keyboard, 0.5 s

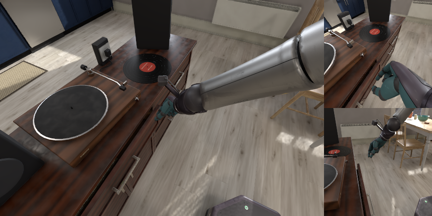R -6 498 364, -58 81 -13, 20 30 93, 8, tips 15 30 124, 15 63 125, 6 43 74, -10 40 66, -22 39 60. Camera 602, 1 78 63, 100 -2 0

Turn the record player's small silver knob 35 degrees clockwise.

> a37 f26 w71 i13 e12 j2
